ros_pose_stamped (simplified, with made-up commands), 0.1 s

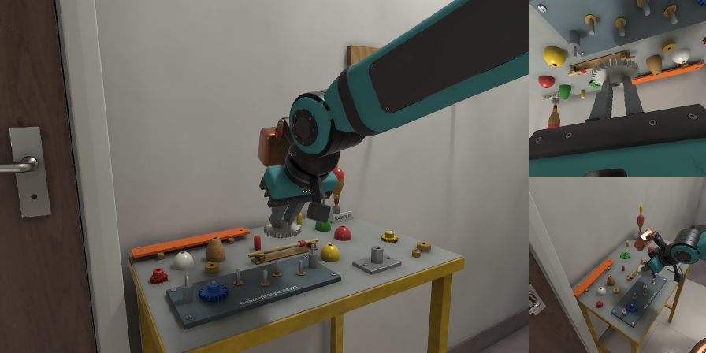R 514 297 107, 56 29 -77, -47 88 -1, 17. Camera -78 287 289, 98 7 -17, 6 -100 -2
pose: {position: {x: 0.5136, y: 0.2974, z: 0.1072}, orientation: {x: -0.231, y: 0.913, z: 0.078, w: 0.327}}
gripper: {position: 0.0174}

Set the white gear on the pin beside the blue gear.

pose: {position: {x: 0.4739, y: 0.3498, z: 0.0965}, orientation: {x: -0.246, y: 0.909, z: 0.089, w: 0.323}}
gripper: {position: 0.0002}
